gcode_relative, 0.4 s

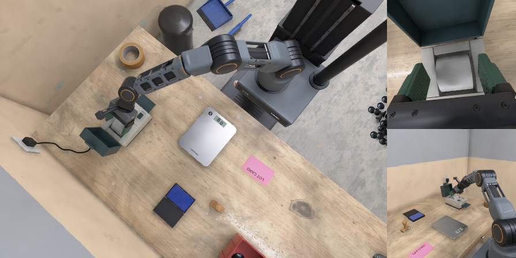R 658 -349 996, 67 0 -74, 0 -100 0, 77. Camera 605 3 1967, -13 -11 -99, -65 76 0

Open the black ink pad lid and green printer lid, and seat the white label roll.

G91 G1 X-49.4 Y11.6 Z47.3 A0.2 B0.1 C-0.1 S91.8
